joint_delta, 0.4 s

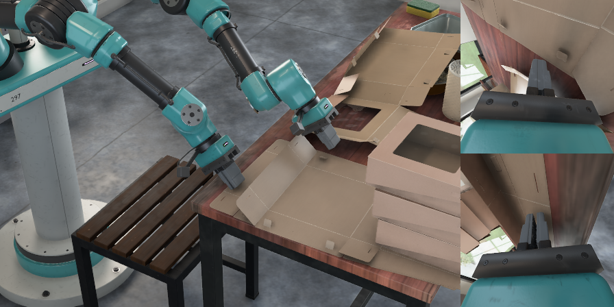R joints -5 71 60 112 -15 143, 864 -66 767, 69 7 -72, -72 -6 -69, 4. L joints -4 80 44 -64 28 144, 973 180 795, 64 13 -76, -76 -7 -65, 0. Camera 1793 -1168 1835, -54 63 -57, 77 64 -2

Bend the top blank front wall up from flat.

R487477566365499650504 L500501499501500499500
